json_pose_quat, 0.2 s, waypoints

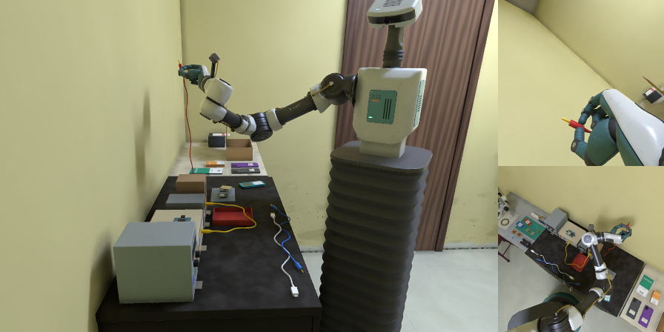R 337 -664 510, 31 -94 11, -93 -28 26, 0, tips 18 35 106, 19 55 108, 7 45 63, -10 43 56, -22 42 51. Base. Camera 1254 248 538, -80 -53 -30, -55 83 1
{"arm": {"position": [0.337, -0.664, 0.510], "rotation": [0.513, 0.587, -0.315, 0.542], "gripper": 0.000, "thumb": [0.018, 0.035, 0.106], "index": [0.019, 0.055, 0.108], "middle": [0.007, 0.045, 0.063], "ring": [-0.010, 0.043, 0.056], "little": [-0.022, 0.042, 0.051]}, "base": [0.000, 0.000, 0.000]}

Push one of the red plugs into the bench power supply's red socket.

{"arm": {"position": [0.338, -0.662, 0.511], "rotation": [0.512, 0.587, -0.311, 0.545], "thumb": [0.018, 0.038, 0.105], "index": [0.020, 0.052, 0.106], "middle": [0.007, 0.045, 0.065], "ring": [-0.010, 0.042, 0.058], "little": [-0.021, 0.041, 0.053]}}
